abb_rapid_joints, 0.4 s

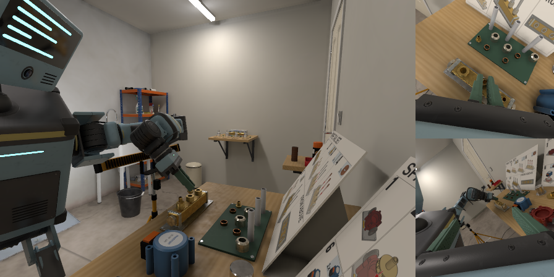R joints 72 28 0 121 -67 80 2, 425 -140 277, 0 100 -7, 92 -2 -39, 110. L joints 144 75 -108 139 -123 97 102, 450 392 96, 49 41 -77, 65 -76 1, 10. Torso joints 345. Camera 901 -47 324, -65 75 -13, 76 65 0
T_ROB_R: MoveAbsJ [71.8,27.8,0.2,120.6,-66.9,80.2,1.5], vmax, fine, tool0;
T_ROB_R: g_MoveTo 110.0;
T_ROB_L: MoveAbsJ [143.6,75.4,-107.7,139.5,-122.6,97.1,101.7], vmax, fine, tool0;
T_ROB_L: g_MoveTo 10.0;
Set_torso [345.2];

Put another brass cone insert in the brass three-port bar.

T_ROB_R: MoveAbsJ [71.5,27.8,0.2,120.7,-66.9,80.2,1.4], vmax, fine, tool0;
T_ROB_L: MoveAbsJ [143.5,74.8,-108.5,139.9,-123.1,97.7,103.1], vmax, fine, tool0;
T_ROB_L: g_MoveTo 6.5;
Set_torso [346.3];
